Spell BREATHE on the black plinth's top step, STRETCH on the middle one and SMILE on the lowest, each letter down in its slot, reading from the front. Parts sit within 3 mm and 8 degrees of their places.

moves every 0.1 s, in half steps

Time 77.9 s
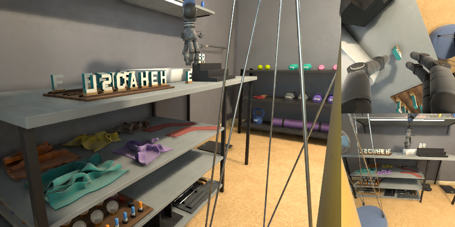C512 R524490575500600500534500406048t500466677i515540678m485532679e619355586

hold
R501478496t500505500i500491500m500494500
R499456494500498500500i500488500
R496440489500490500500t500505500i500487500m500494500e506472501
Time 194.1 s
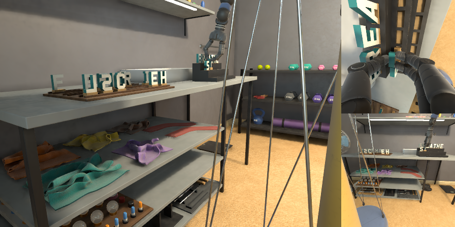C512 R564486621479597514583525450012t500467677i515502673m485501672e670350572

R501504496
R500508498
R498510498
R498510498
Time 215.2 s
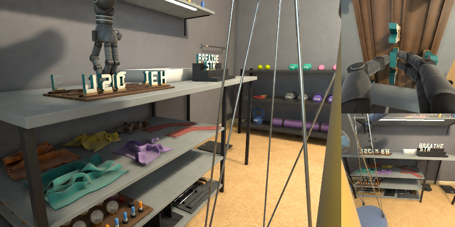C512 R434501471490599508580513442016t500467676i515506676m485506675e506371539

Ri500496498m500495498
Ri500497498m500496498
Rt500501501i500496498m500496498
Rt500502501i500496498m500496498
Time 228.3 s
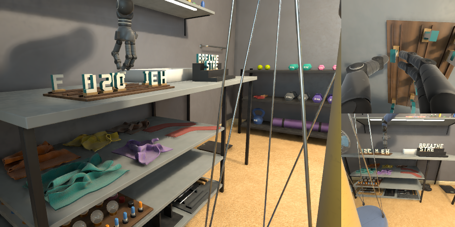C512 R441495524490599507580512442024t500464677i515510678m485510678e534360565

R496514499
R498520498
R500522498
R502518498
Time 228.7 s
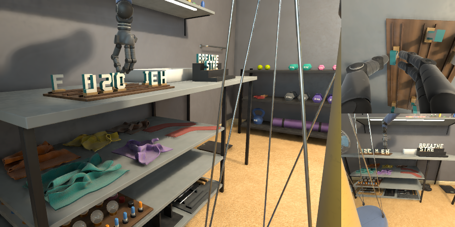C512 R441499524490599507580512442024t500464677i515510678m485510678e534363564

R502508498
R501500496
hold
hold
R500498498t500504500i500494498m500494498
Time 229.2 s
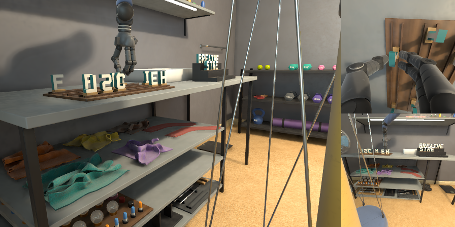C512 R441500524490599507580513442024t500464677i515510678m485510678e534364564

hold
Ri500495498m500495498
Ri500498498m500498498
hold
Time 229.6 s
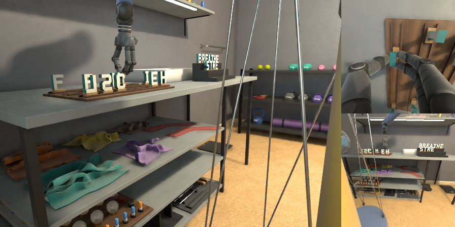C512 R441501525490599507580513442015t500467677i515505676m485505676e534364564

Rt500501499i500499498m500498498
Rt500503499i500498498
Ri500497498m500497498
Rt500504499i500496498m500497498
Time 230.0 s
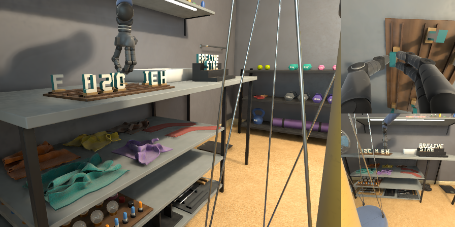C512 R441501524490599507580513442014t500468676i515504674m485504674e534364564

Rt500505499i500495497m500496498
Ri500494497m500495498
Rt500506499m500495497
Ri500494497m500495497
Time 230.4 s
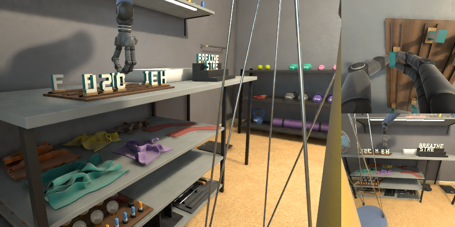C512 R441501525490599507580513442012t500468677i515502673m485503674e534364564

hold
R500494498
R506480501
R515464509
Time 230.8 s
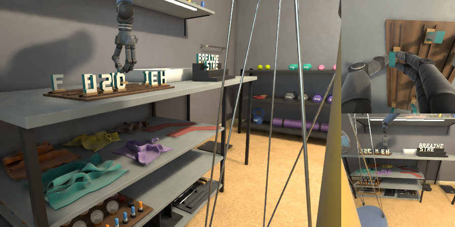C512 R442498525490599507580513442012t500467677i515502673m485502673e534363564

R535448529
R558438549e566458540
R577438567e589452548
R590446575e605460549
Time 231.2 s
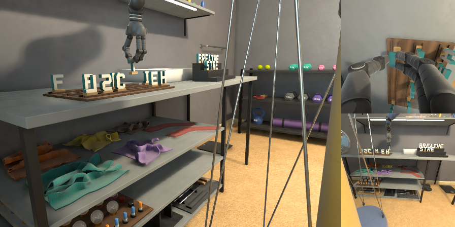C512 R455486537489599508580513442012t500467677i515502673m485502673e548354573

R594454578500500500500e610468544
R595458580e619466542
R593462580500498500500e616470533
R595464580e619476527
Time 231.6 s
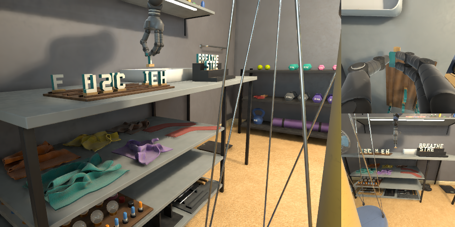C512 R475478556488599508581514443012t500467677i515502673m485502673e573347582

R597464580502498500500e622476522
R599468581e625482518
R595466582
R597472582500500500500
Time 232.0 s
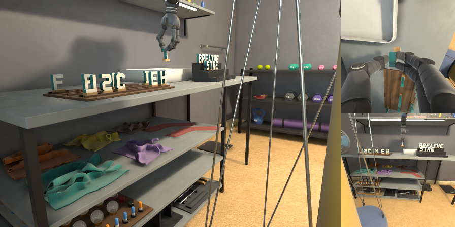C512 R496471574487599508581515443012t500467677i515502673m485502673e600342586

R597470582502498502500e620486497
R597468582e615482492
R597466580502498500500e612488486
R595464580502498502500e611492481
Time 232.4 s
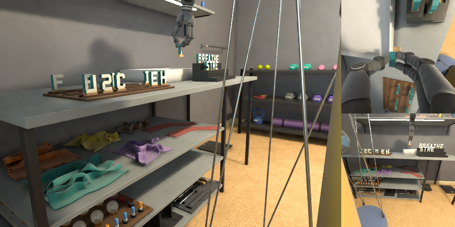C512 R517465593485598509582517445012t500467677i515502673m485502673e626338585

R597464580e605498478
R595458582502500500500e596494476
R596464578502498500500e586498475
R595468580e584500472
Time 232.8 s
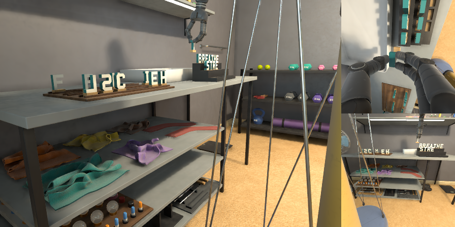C512 R538457612484598510582519446012t500467677i515502673m485502673e649337580

R597468582502500502500e578506471
R597472582e570506472
R599478583502498500500e561508474
R597486582504498501500e549508476
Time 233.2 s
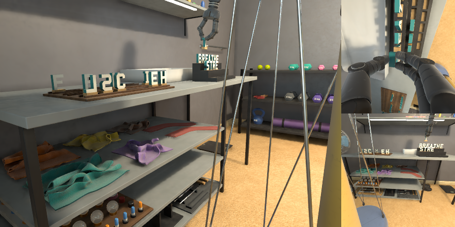C512 R558453631482598510582521447012t500467677i515502673m485502673e665338574

R599494583
R595504580502500500500
R587524570502498500500
R575546560
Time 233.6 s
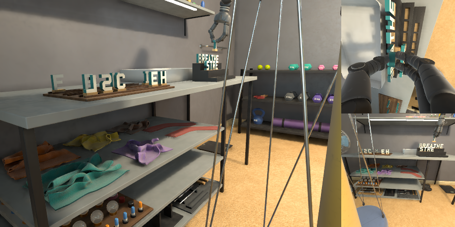C512 R578456649481598510583522448012t500467677i515501673m485502673e673340570

R553572544504500501500
R535592529
R516598511e468518519
R504590499e465514516
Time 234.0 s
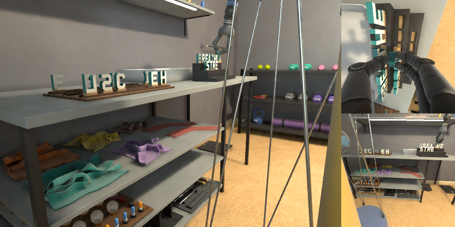C512 R584477655481598511583522448012t500467677i515501673m485502673e670344572

R499568494
R496542491502500502500
R497520491
hold
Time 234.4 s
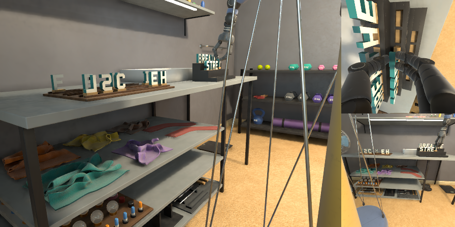C512 R584485654480597511582523448012t500467677i515501673m485502673e666346574

R499496496502500500500
hold
hold
R500496498
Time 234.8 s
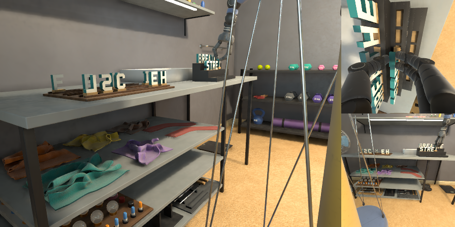C512 R584485654480597512582523449012t500467677i515501673m485502673e667346574

R502498500502500500500
R502500498
R503500496
R501504496
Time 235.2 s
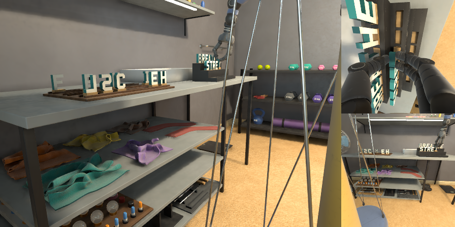C512 R584486655480597512582524449012t500467677i515501673m485502673e667346573

R501508496
R499510496
R500510498
R500506498
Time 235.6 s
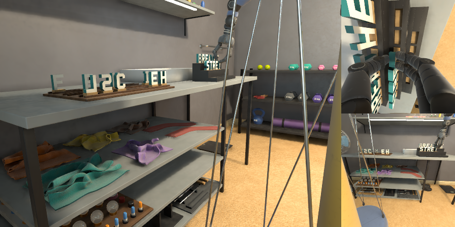C512 R584489655480597512582524449012t500467677i515501673m485502673e665347574

hold
hold
Rt500495500i500505503m500504503
Ri500506503m500506503
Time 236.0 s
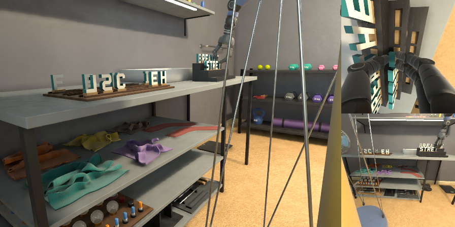C512 R584489655480597512582524449016t500465677i515503674m485503674e665347574

Rt500495500i500506503m500506503
Ri500505502m500505502
Rt500501500i500503502m500503502
hold
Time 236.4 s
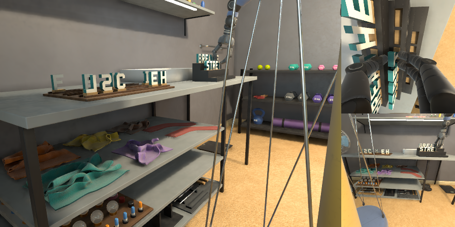C512 R584489655480597512582524449024t500462677i515509677m485509677e665347574

Ri500502501m500502501
Ri500501501
hold
hold
R499476494
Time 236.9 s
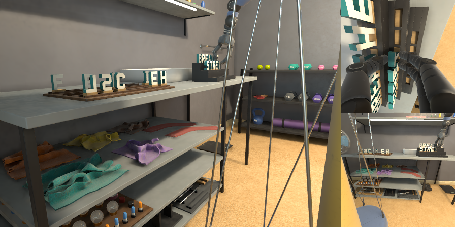C512 R584489655480597512582524449025t500463677i515510678m485510678e665347574

R496454489
R484434475
R470430454
R450440428
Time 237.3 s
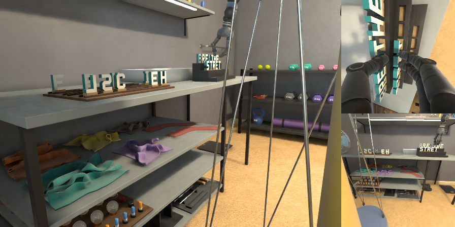C512 R580476648479597513582524449025t500463677i515510678m485510678e671345571

R436458405498500498500
R424476391e491494506
R421490386498502498500e479492515
R421500384e471496515
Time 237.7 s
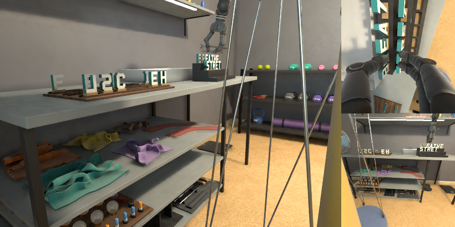C512 R564472625481597513582523448025t500463677i515510678m485510678e671343571

R421504384496500499500e464502518
R423506383496500499500e455498524
R423506385
R423506387498502500500
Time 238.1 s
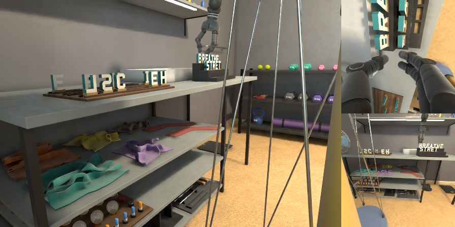C512 R548474600482598512582522447025t500463677i515510678m485511678e662343575

R421510382496502497500
R421510384e415504532
R421508384498500498500e407502532
R423506385e401504529
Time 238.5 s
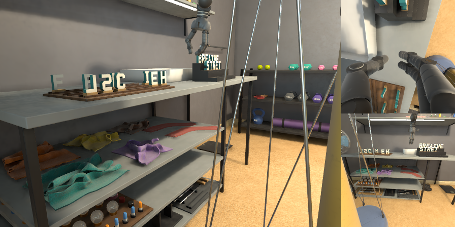C512 R531477575484598511582520446025t500463677i515510678m485511678e644344582

R421506384498502500500e392506525
R423506387496502497500e382510522
R423502387e377510517
R421502382e368510509
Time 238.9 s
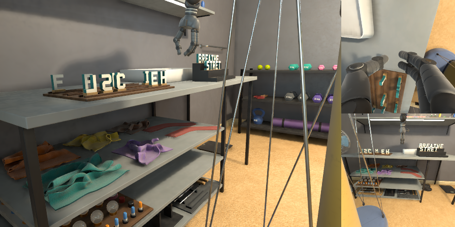C512 R517478553485598510581518445025t500463677i515510678m485511678e617345586

R423502383498502498500e365516504
R423498387e363516496
R423500387e362516488
R421498384498500500500e358510479
